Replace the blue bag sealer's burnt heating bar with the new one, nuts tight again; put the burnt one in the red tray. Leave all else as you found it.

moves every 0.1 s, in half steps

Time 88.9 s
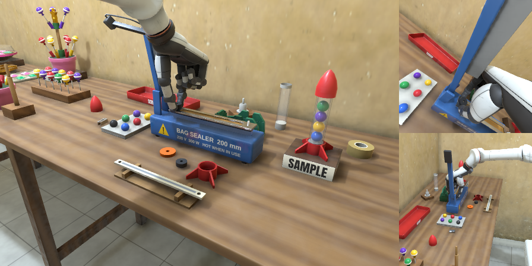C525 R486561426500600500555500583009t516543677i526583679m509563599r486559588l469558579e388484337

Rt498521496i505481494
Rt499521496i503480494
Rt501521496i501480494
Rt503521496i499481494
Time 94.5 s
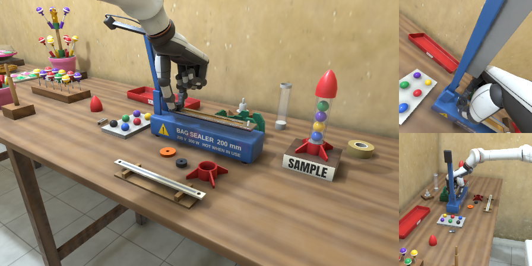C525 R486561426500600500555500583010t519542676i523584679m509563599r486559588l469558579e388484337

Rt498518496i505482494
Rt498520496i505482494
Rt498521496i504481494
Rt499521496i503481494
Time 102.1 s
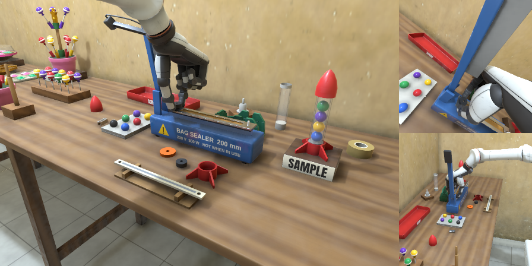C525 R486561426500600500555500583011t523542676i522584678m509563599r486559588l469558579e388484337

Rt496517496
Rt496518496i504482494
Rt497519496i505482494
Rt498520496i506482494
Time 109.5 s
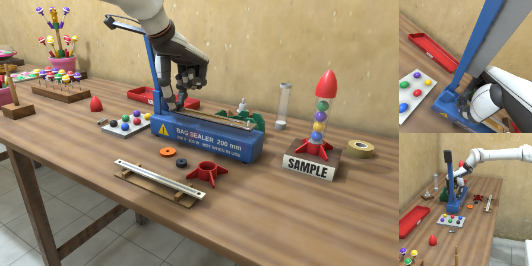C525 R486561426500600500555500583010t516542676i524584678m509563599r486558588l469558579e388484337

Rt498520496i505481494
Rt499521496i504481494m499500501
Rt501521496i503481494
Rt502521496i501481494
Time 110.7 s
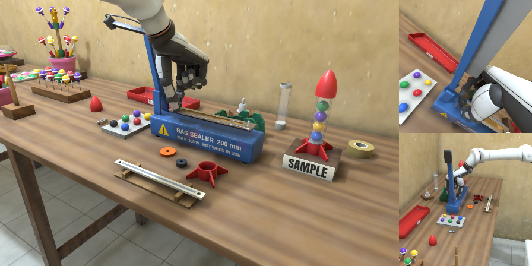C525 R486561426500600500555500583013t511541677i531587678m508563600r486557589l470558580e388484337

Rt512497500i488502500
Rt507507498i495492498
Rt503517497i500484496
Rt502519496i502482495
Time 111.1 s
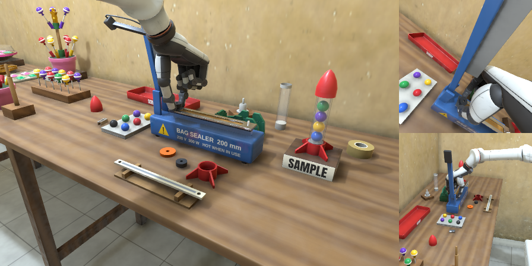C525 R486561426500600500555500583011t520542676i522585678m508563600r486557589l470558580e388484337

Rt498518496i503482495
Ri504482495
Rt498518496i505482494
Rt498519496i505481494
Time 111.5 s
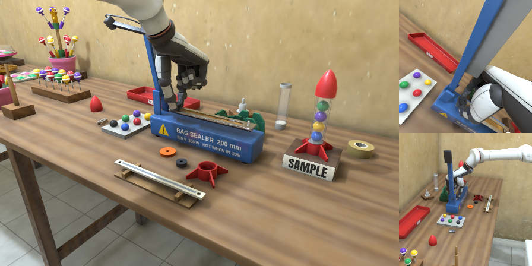C525 R486561426500600500555500583009t515543676i526583678m508563600r486557589l470558580e388484337

Rt499521496i505481494
Rt500521496i503481494
Rt502521497i502481494
Rt503521497i499481494
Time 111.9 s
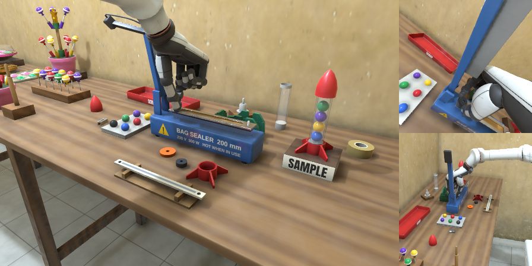C525 R486561426500600500555500583003t508547677i535579679m508563600r486557589l470558580e388484337

hold
Rt495502499i503498499
Rt493499499i505500499
Rt495498499i504502499
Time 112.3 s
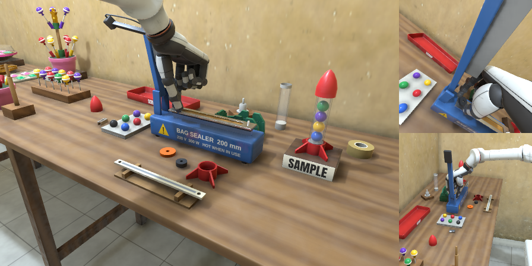C525 R486561426500600500555500583001t502549676i540578678m508563600r486557589l470558580e388484337

Rt502493500i497506500
Rt511490500i490509500
Rt516490500i484509500
Rt515495500i487505500
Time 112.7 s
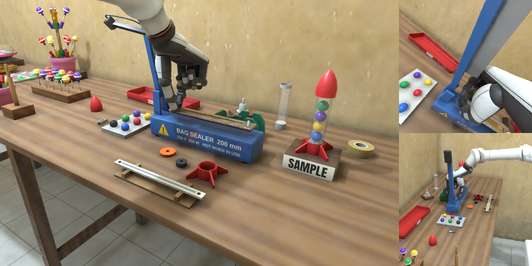C525 R486561426500600500555500583015t515539676i528588678m508563600r486557589l470558580e388484337

Rt509504499i492496499
Rt505513498i499487497
Rt502519497i501481496
Rt498518496i502482495
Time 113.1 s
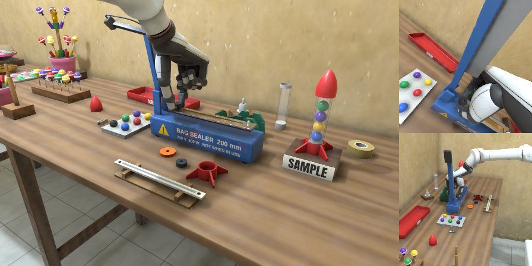C525 R486561426500600500555500583010t520542677i523584678m508563600r486557589l470558580e388484337

Ri503482495
Rt498518495i504482494
Rt498519496i505482494
Rt498520496i505481494
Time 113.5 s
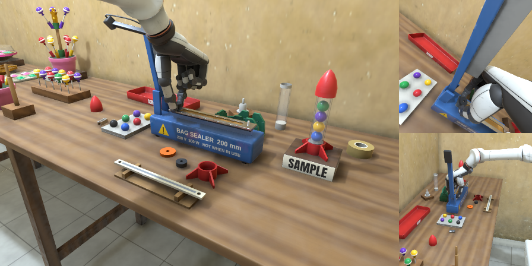C525 R486561426500600500555500583009t515543677i527583678m508563600r486557589l470558580e388484337

Rt498521496i504481494
Rt501522496i503481494
Rt503521497i501481494
Rt504521497i499481494
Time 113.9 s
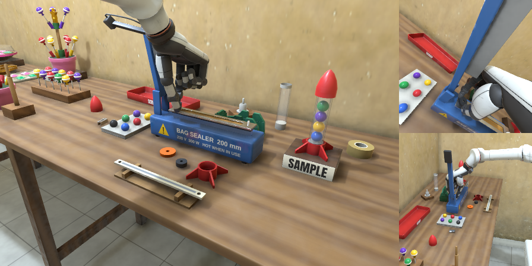C525 R486561426500600500555500583002t508548677i536579679m508563600r486557589l470558580e388484337

Rt495503500i503497500
Rt493500499i504499499
Rt494498499i504501499
Rt500495499i500504499
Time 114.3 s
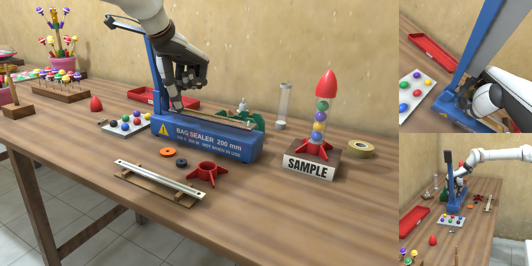C525 R486561426500600500555500583001t501548676i541578678m508563600r486557589l470558580e388484337

Rt508491500i493508500
Rt515490500i486510500
Rt516492500i484508500
Rt511500500i489500500
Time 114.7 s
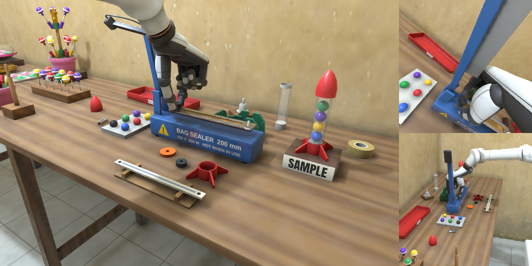C525 R486561426500600500555500583016t517538676i525589678m508563600r486557589l470558580e388484337

Rt506510498i496490498
Rt503518497i501482496
Rt499518496i503481495
Rt498517496
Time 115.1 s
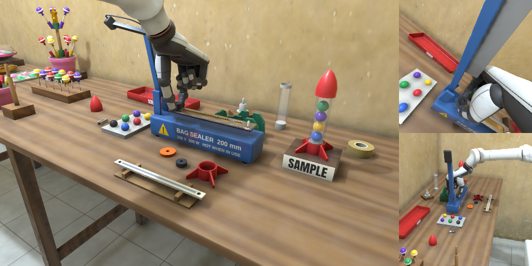C525 R486561426500600500555500583010t519542676i523584678m508563600r486557589l470558580e388484337

Rt498518496i504482495
Rt498518496i504482494
Rt498520496i505482494
Rt499521496i505481494
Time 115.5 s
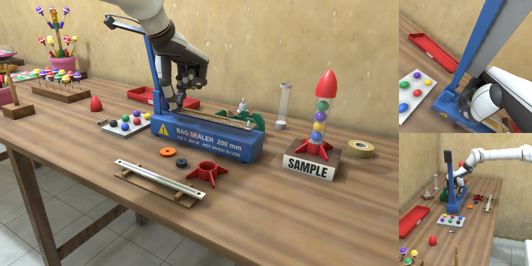C525 R486561426500600500555500583008t512544676i528583678m508563600r486557589l470558580e388484337

Rt501521496i504481494
Rt502521497i501481494
Rt504520497i499481494
Rt495504500i503496500
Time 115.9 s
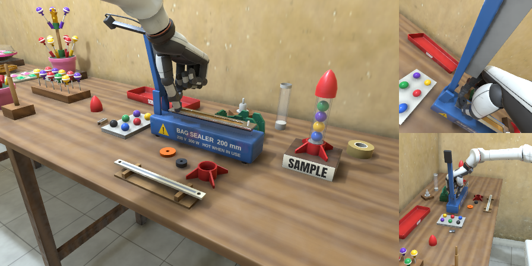C525 R486561426500600500555499583001t507548677i537579679m508563600r486557589l470558580e388484337

Rt495501499i504499499
Rt494499499i504501499
Rt498497499i502503499
Rt504493500i496507500
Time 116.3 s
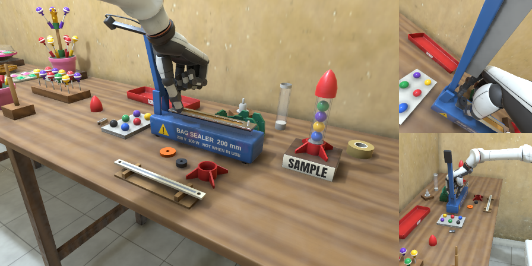C525 R486561426500600500555500583002t502547676i540579678m508563600r486557589l470558580e388484337

Rt512490500i488509500
Rt517491501i484509501
Rt514496500i488503500
Rt508505499i494494499
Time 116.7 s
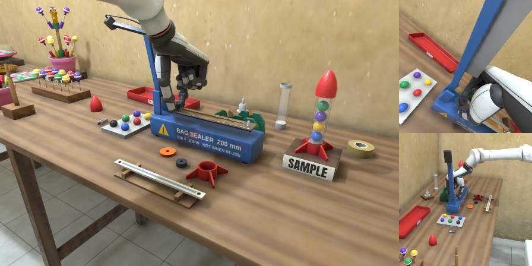C525 R486561426500600500555500583016t519539677i524588678m508563600r486557589l470558580e388484337

Rt504515497i500485496
Rt502519496i501481495
Rt498518496i502482495
Ri503482495
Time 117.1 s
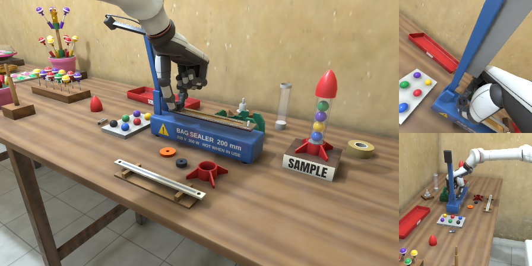C525 R486561426500600500555500583010t519542676i522584678m508563600r486557589l470558580e388484337

Rt498518496i505482494
Rt497519496i505482494
Rt497520496i505481494
Rt498521496i504481494
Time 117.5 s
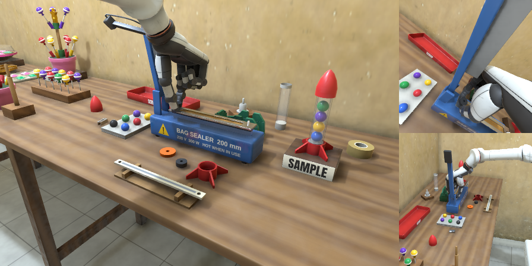C525 R486561426500600500555500583007t512544677i530582678m508563600r486557589l470558580e388484337

Rt500522496i502480494
Rt503521497i500481494
Rt504520497i498481494
Rt495503500i503498500
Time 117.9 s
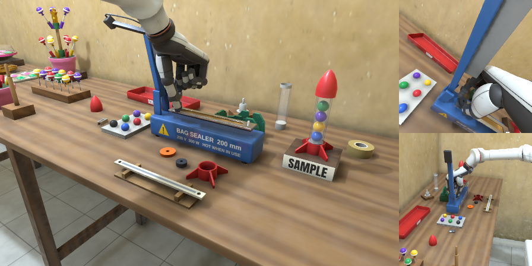C525 R486561426500600500555499583001t507549677i537578679m508563600r486557589l470558580e388484337

Rt493500499i504500499
Rt494498499i503502499
Rt501494499i499505499
Rt510491500i492509500
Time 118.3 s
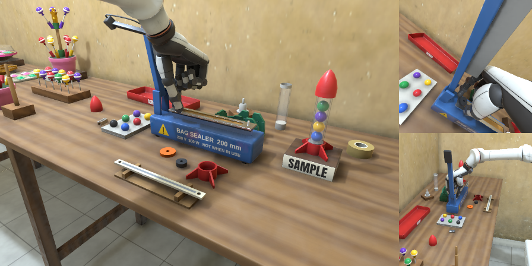C525 R486561426500600500555500583004t503546676i539580678m508563600r486557589l470558580e388484337

Rt516490500i485510500
Rt516493500i486507500
Rt510501499i491498499
Rt505511498i497488498
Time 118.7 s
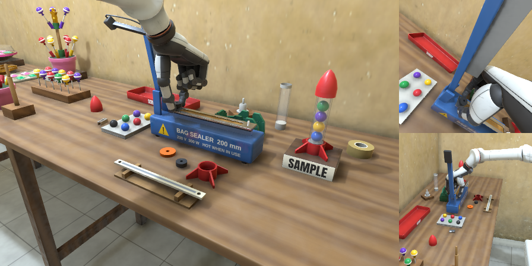C525 R486561426500600500555500583014t520540676i523587677m508563600r486557589l470558580e388484337

Rt503518497i501481496
Rt498518496i502482495
Ri503482495
Rt498518496i504482494
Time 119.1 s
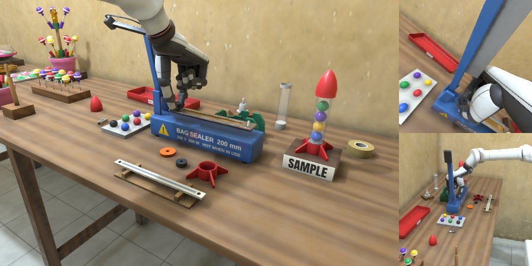C525 R486561426500600500555500583010t518542676i523584678m508563600r486557589l470558580e388484337

Rt498519496i505482494
Rt498520496i506482494
Rt498521496i505481494
Rt501521496i503481494
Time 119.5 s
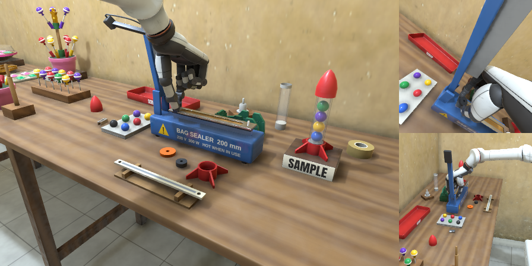C525 R486561426500600500555500583005t510546676i532581678m508563600r486557589l470558580e388484337

Rt502521497i500481494
Rt504520497i498481494
Rt496503500i503497500
Rt494500500i504499500
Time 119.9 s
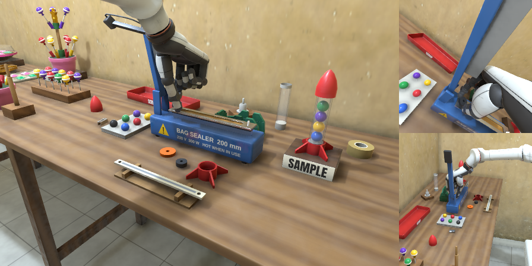C525 R486561426500600500555499583001t506548677i538579679m508563600r486557589l470558580e388484337

Rt494499499i505500499
Rt498497499i501503499
Rt506492500i494508500
Rt514490500i487510500
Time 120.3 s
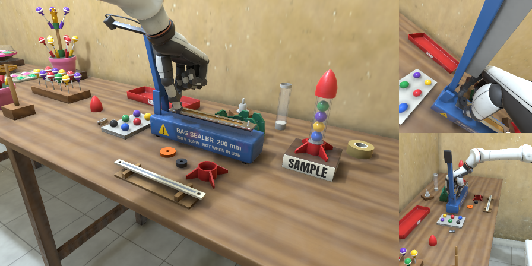C525 R486561426500600500555500583007t505544676i536583678m508563600r486557589l470558580e388484337

Rt517491500i484508500
Rt513498500i489502500
Rt507507499i495492499
Rt503516497i500484496
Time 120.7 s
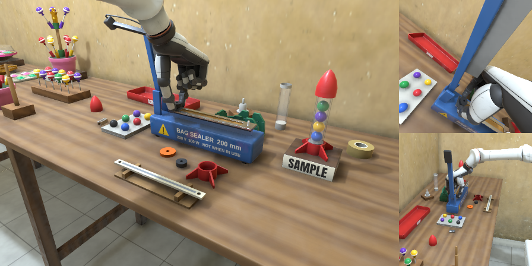C525 R486561426500600500555500583012t520541676i523585678m508563600r486557589l470558580e388484337

Rt502519496i502482495
Rt498518496i503482495
hold
Rt497518496i504482494
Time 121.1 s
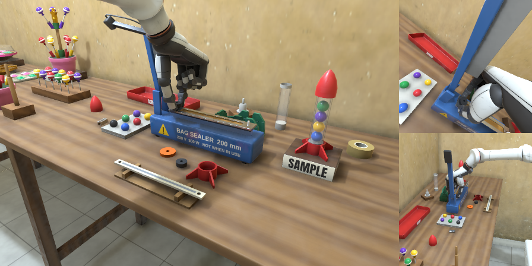C525 R486561426500600500555500583010t519542677i524584679m508563600r486557589l470558580e388484337

Rt497519496i505481494
Rt497521496i505481494
Rt499522496i504480494
Rt502521497i502481494
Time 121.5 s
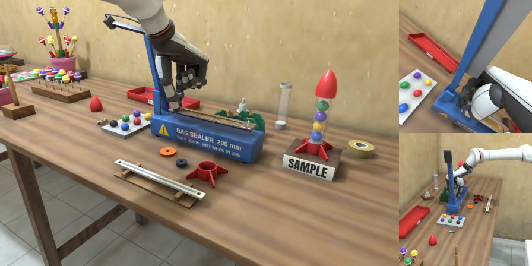C525 R486561426500600500555500583004t508546676i532580679m508563600r486557589l470558580e388484337

Rt504521497i500481494
hold
Rt496501499i504498499
Rt494499499i505500499
